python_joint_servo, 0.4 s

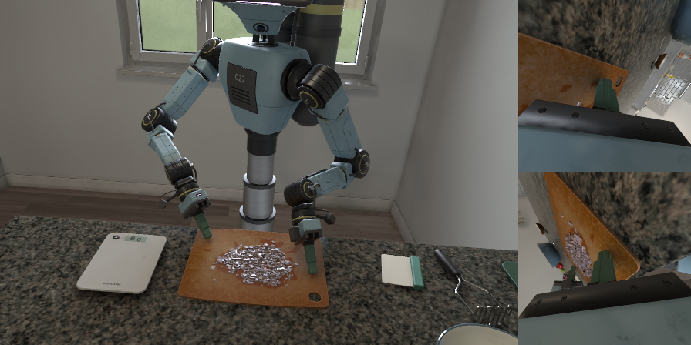R joints 44 11 -82 89 -121 40 72, 352 161 21, 4 74 -67, -4 -67 -75, 0. L joints -37 6 14 133 -27 -70 -31, 223 452 21, 37 64 -67, 34 58 74, 0. Torso joints 435. Camera 877 910 715, -61 -64 -47, -74 67 5
right.servo_j([0.774, 0.199, -1.426, 1.545, -2.108, 0.697, 1.249])
right.gripper.move(0.000)
left.servo_j([-0.647, 0.112, 0.242, 2.316, -0.464, -1.214, -0.543])
left.gripper.move(0.000)
torso.move(0.435)

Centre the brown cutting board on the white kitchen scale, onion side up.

right.servo_j([0.768, 0.398, -1.430, 1.695, -2.055, 0.704, 1.209])
left.servo_j([-0.655, -0.020, 0.058, 2.348, -0.642, -1.265, -0.528])
torso.move(0.433)
